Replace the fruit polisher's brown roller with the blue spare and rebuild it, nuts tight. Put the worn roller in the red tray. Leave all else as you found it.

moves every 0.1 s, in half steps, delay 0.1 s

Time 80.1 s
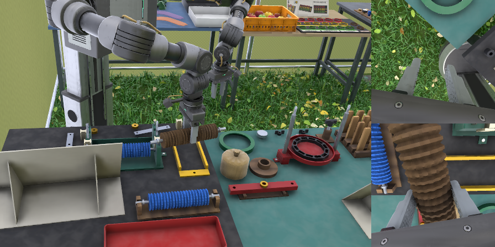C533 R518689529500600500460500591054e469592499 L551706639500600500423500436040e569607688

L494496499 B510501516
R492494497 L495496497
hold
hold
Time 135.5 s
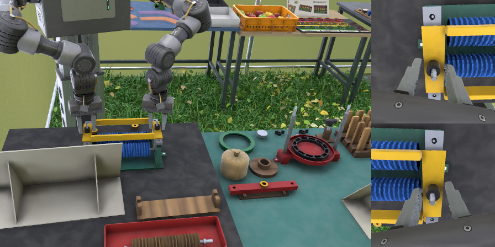C533 R421703548500600500409500458038e372603527 L485703560500600500400500508037e516604603

R499456506500502500500 L497458507
R496448531500516500500 L479460535500494500500
R493458564500530500509 L457480569500490500508e518488514
R491486588500542500500 L447502593500486500500e518504516
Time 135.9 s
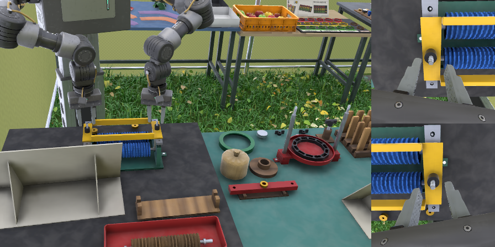C533 R420695552500600500407500464038e372599527 L483697565500600500400500505037e518600605

R490512598500548500500e547526519 L443516595500484500500
R488536601500552502500e565526527 L443528597500484500500
R488542597502552502500e570526534 L443530593500486500500
R489552594502548502500e566544537 L444540591500486502500
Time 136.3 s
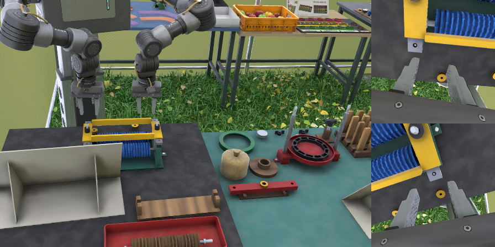C533 R419699574500600500400500502047e385603532 L471701587501600499400501493045e521605607

R489558589500544500500 L446548589502486502500
R491570578500538500500 L453562582502486500500
R491578562500532500500 L459572567500490500500
R494576539500522500500 L472576544500494500500
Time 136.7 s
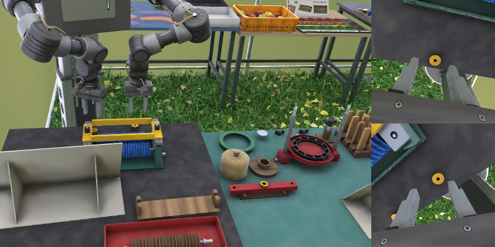C533 R417711589500600500404500527047e393614538 L462711602500600500401500485045e518614606

R497562519500510500500 L485564522500496500500
R499534506 L495538509
hold
R500500498
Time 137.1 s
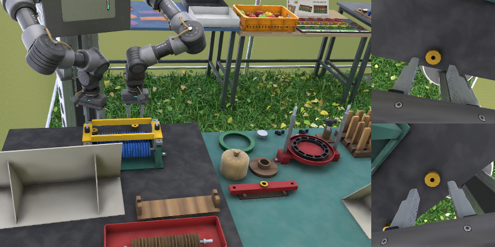C533 R417721593500600500406500534047e394626543 L459722606500600500402500482045e514627608

hold
L500500500
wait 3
L500500500
hold
hold
R502532500500502500500 L500532502
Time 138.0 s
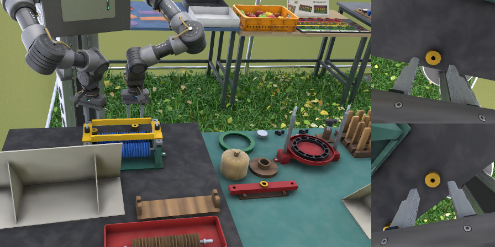C533 R417721593500600500406500533047e394626543 L459722606500600500402500482045e515627608

R502560502 L499560504
R500566502 L499566504
R500548500e491528509 L500548500
R498530500 L500530500
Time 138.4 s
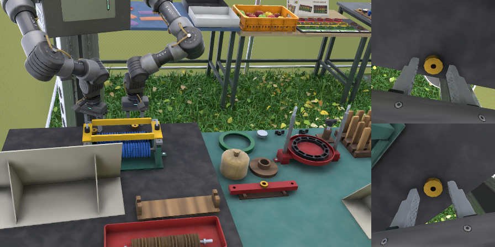C533 R417733593500600500406500534047e392634545 L459733607500600500402500482045e513635612

R498516500 L500516502
R500506500
L500502500
hold
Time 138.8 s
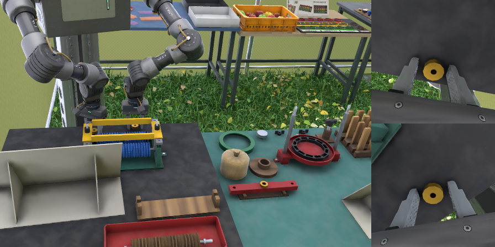C533 R417735593500600500406500534047e391636545 L459735607500600500402500482045e513637613

R500500502500500500460 L500500500500500500460
R500500500500500500460 L500498500500500500460
R498500500500500500460 L500498500500500500460
R498500500500500500462
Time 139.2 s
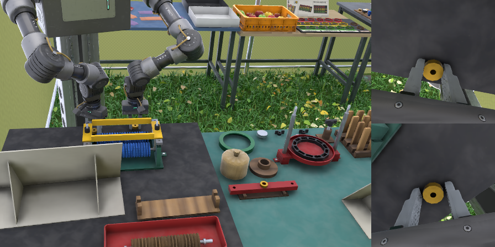C533 R417735593500600500406500534028e391636546 L459735607500600500402500482027e513637612

hold
hold
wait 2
R500490500 L500492500
R500476500 L500478500500498500500
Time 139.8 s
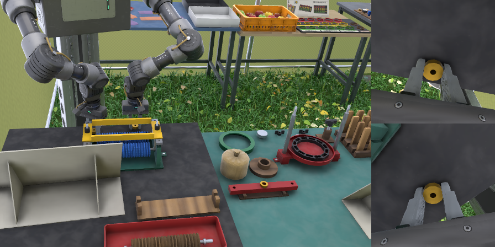C533 R417735593500600500406500534027e391635545 L459735607500600500402500482027e513636612

R501446496500494500500 L501450496500494500500
R502420488500484500500 L505424489500488500500e511442476
R504402475500464500500 L513410478502476500500
R503404463500448500500 L520410469502464500500
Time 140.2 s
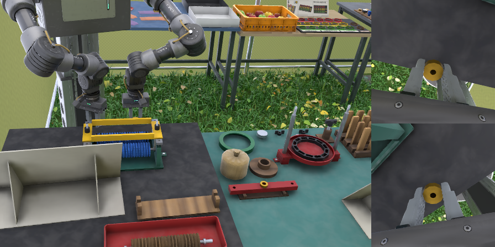C533 R417720590500600500403500522027e393624541 L460721604500600499404500474027e516626609

R505412451500430500500 L526418456502448500500e521426489
R506424441500418502500 L533426447500436500500e516414488
R507436436500412502500 L535434436500428500500e517418491
R507446436500410500500e468426472 L539440432500422500500e516436500
